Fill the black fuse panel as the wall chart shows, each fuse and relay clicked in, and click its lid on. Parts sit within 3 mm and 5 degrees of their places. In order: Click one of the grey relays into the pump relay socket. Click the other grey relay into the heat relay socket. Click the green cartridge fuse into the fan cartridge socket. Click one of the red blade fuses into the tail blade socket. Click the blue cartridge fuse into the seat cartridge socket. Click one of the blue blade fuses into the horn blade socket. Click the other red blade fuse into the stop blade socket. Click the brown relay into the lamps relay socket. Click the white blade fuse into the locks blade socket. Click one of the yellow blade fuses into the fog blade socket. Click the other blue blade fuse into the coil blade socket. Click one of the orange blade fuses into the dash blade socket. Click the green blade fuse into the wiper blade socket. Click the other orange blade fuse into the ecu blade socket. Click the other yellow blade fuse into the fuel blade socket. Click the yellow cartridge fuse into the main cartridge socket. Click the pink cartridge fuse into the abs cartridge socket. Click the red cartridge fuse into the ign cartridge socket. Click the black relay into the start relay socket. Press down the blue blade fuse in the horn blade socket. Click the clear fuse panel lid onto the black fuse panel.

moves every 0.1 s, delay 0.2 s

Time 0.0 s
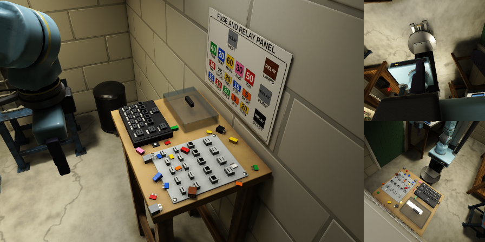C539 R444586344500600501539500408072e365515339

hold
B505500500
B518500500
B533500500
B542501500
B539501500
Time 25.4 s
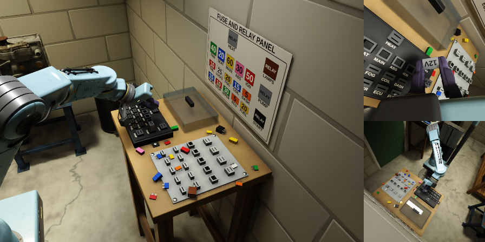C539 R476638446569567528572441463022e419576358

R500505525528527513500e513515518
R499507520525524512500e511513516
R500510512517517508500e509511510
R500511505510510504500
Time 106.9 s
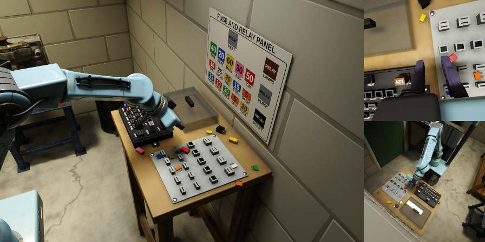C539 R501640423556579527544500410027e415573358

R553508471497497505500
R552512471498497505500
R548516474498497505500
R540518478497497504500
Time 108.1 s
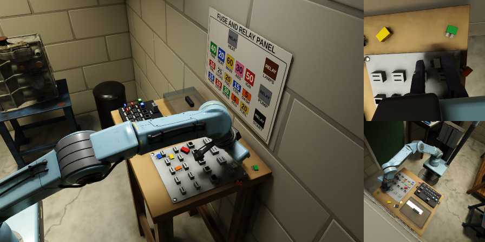C539 R542652399540588525552501414027e448606352

R502515497500503500500
R500513499
R500509500
R500506499
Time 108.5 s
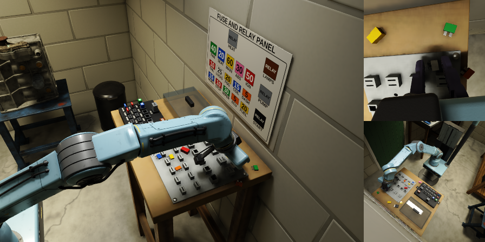C539 R543656398541588524549501413027e448607352

R500503499
R501501499
R501501499500500500490
R500502499500500500474
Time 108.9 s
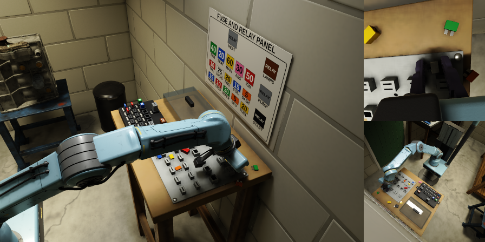C539 R543659398541588524548501412027e448607351

hold
hold
hold
hold
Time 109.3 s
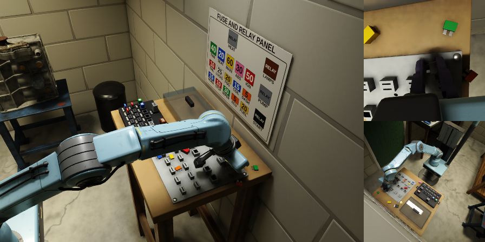C539 R543659398541588524548501412019e448607351

hold
hold
R500488500
R498475500
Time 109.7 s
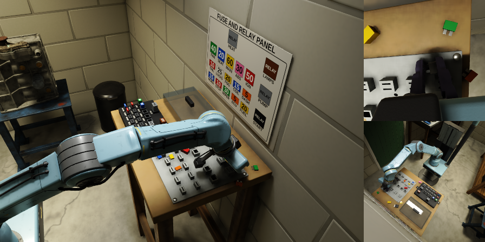C539 R543659398541588524548501412018e448607351

R485473500500498500500
R470481500500497500500e479468483
R457488499500497500500e472460478
R450493499500497500500e467459480
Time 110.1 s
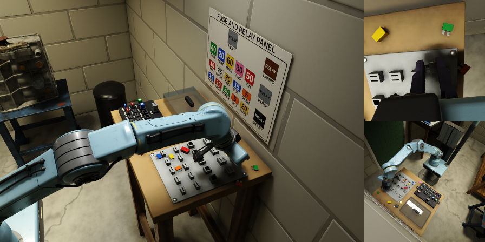C539 R540652398541588524549501413018e446603351

R446497499500497500500e464461483
R442499499500497501500e462464486
R440502499500497501500e460466489
R440504499499497500500e460470492
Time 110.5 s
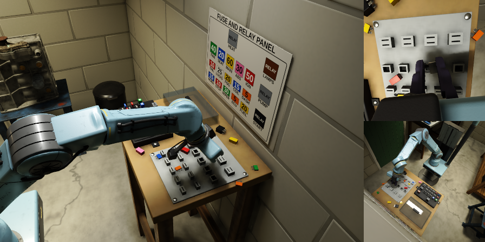C539 R520648398541588526553500415018e432586342

R440506499499496500500e460473495
R441508499500496501500
R445512499500497501500
R450515500500497501500
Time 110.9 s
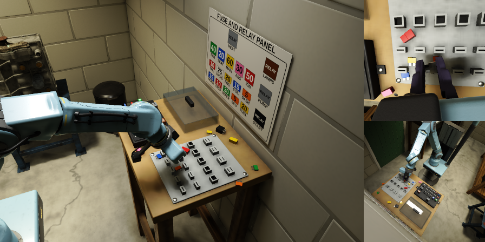C539 R493650398540588527557499418018e414572339

R464518501500497501500
R481519500
R493515500500499500500
R498511500
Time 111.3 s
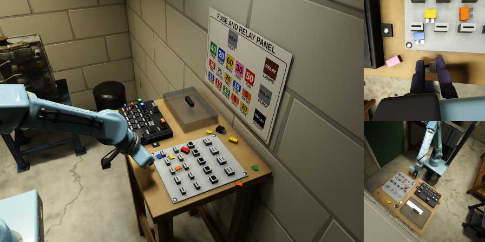C539 R473656397538588529560500420018e402565340

R500506500
R501504500500500500510
R500502500500500500507
hold
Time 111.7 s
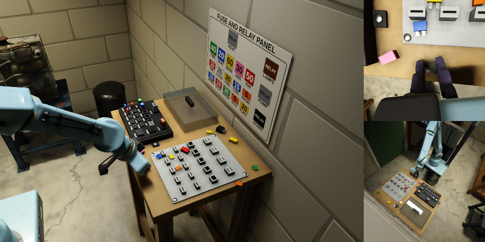C539 R471661397537588529561500421018e403566341

hold
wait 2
R500497501
R499493502500502502500
R498491501501509510500
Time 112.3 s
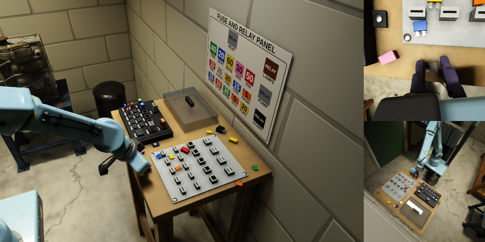C539 R471661397538588529561500421025e403566341

R499492499502517519500
R501494498503523527500
R500496497504527532500
R501498497504529533500e530517493
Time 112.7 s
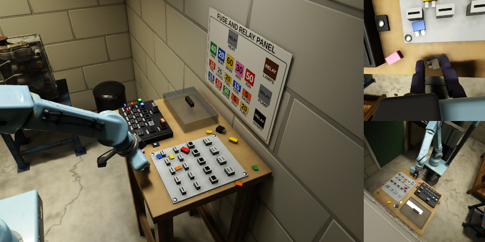C539 R470658398528592526549509414025e404566340

R502498497504530534500
R502499497505530534500
R502499498505529534500
R503499498504529534500
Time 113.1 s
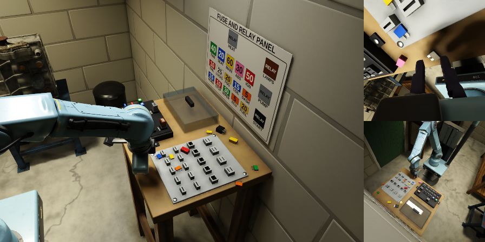C539 R471656396493596528500528404025e416573338

R503500498504529534500
R503501499504527531500
R503503500504524528500
R502505500503518521500
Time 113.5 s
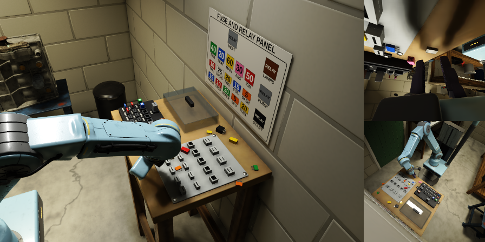C539 R472656396465584542452523415025e427582334

R501506500502512513500
R500507500501505506500
R500508500e505506495
R500507500500500500500
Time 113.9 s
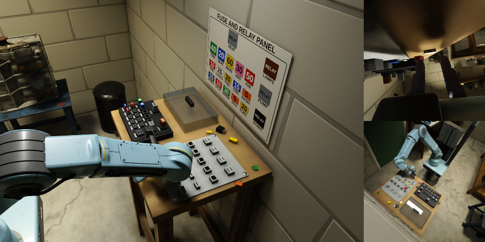C539 R473657395454565560422502438025e432587331

R499506500
R498503499
R498501498500500500475
hold
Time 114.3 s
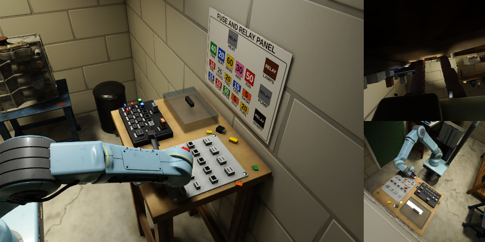C539 R473660395453564561421500439025e434589330

hold
hold
hold
hold
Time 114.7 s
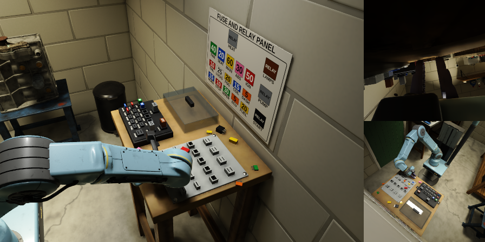C539 R472660395453564561421500439018e434589329

hold
hold
R500494500
R499487501499499498500
R497481508498494490500
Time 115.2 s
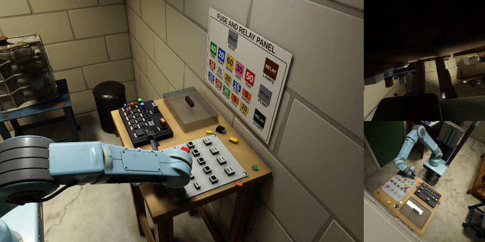C539 R472660395453564561421500439018e434589329

R495479517496488481500
R491481530493483474500
R488484540492481470500
R486487546492481469500
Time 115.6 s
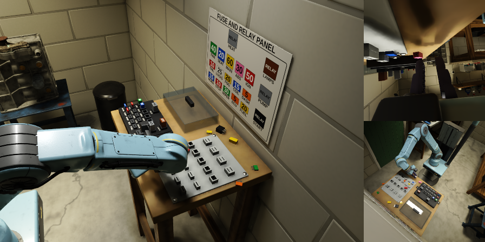C539 R472654397456570557425507434018e428583334

R486489547492481469500
R486491549492480469500
R486492549492481469500e475489532
R487493548492481469500
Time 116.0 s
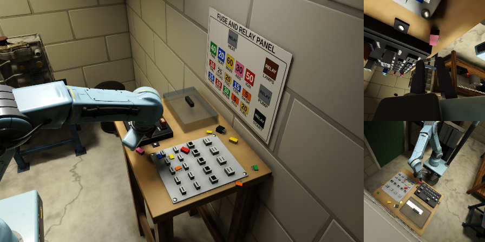C539 R466647417482592536458526413018e417573349

R487494550492481469500
R487495549493481469500
R488496547493481469500
R489498542493482470500
